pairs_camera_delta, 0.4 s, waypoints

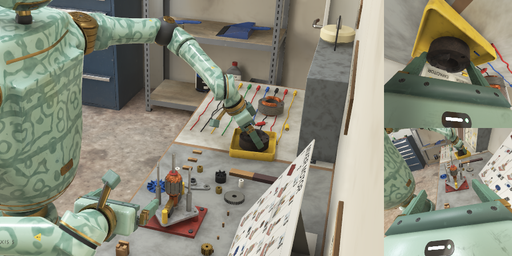R -133 145 1040, 26 -16 95, 96 15 -23, 110. L 198 28 1641, 49 71 50, -21 -45 87, 94. Base. Camera 823, 2 -89 -46

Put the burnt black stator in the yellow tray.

R: position x=+0 y=+0 z=+0 | L: position x=-1 y=+0 z=+0 grip=+15 | base forward=+0 left=+0 turn_left=+0.0
